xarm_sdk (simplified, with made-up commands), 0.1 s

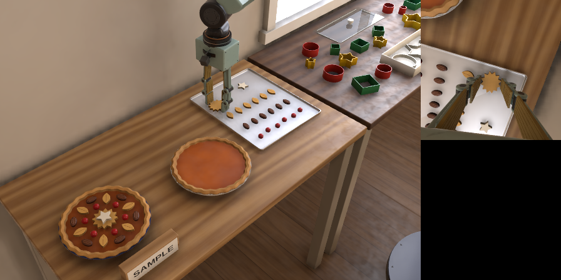R 425 -867 30, 0 0 -100, 13 -99 0, 59. Camera 1292 67 998, -49 -55 -67, -74 67 -1
arm.set_servo_cartesian([425.4, -866.7, 29.6, -179.8, 0.0, 7.7])
arm.set_gripper_position(285)

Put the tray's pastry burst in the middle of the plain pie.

arm.set_servo_cartesian([426.1, -866.0, 48.6, -179.8, 0.0, 7.7])
arm.set_gripper_position(282)
